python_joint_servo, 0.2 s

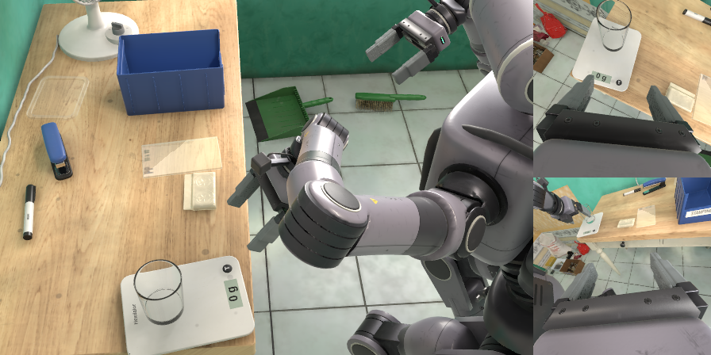R joints 47 31 -23 136 -103 81 18, 363 -54 206, 31 83 -47, 89 -42 -16, 94. L joints -16 126 22 142 81 -89 -51, 336 392 139, 30 58 -76, 89 -46 1, 94. Torso joints 200. Camera -143 881 1001, 45 -50 -74, -75 -66 0
right.servo_j([0.817, 0.542, -0.405, 2.373, -1.802, 1.409, 0.308])
right.gripper.move(0.094)
left.servo_j([-0.277, 2.196, 0.388, 2.470, 1.406, -1.555, -0.895])
left.gripper.move(0.094)
torso.move(0.200)

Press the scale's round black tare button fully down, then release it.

finish()
